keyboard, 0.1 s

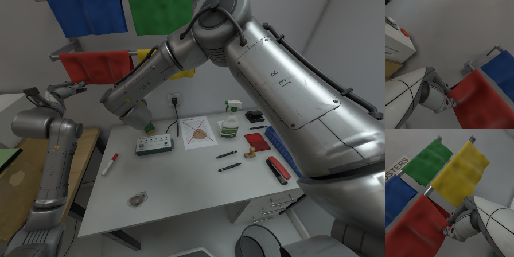R -272 264 569, -79 0 62, 62 0 78, 0, tips 17 44 135, 25 53 135, 8 52 136, -11 52 132. L -449 256 534, 47 0 88, 88 0 -47, 0, tips 17 -43 135, 27 -52 135, 7 -51 135, -11 -51 132. Base. Head -11 43. Camera 1412, 0 68 73, 100 0 0

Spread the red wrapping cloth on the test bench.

R> s1 L> s1
